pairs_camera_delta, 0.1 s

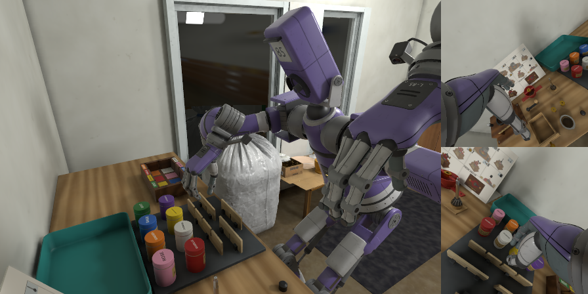R -49 131 720, 3 93 36, -84 21 -50, 24, tips 15 27 124, 21 66 125, 4 66 126, -12 67 122. L 181 56 311, 3 93 36, 93 -16 34, 96, tips 15 12 123, 21 -106 124, 4 -106 125, -13 -107 122. Base. Camera 528, -3 -93 -36

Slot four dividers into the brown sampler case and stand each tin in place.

R: position x=+1 y=+19 z=+7 grip=+1 thumb thumb_x=+0 thumb_y=+0 thumb_z=+0 index index_x=+0 index_y=+1 index_z=+0 middle middle_x=+0 middle_y=+0 middle_z=+0 ring ring_x=+0 ring_y=+0 ring_z=+0 | L: position x=+0 y=+0 z=+0 | base forward=+0 left=+0 turn_left=+0.0
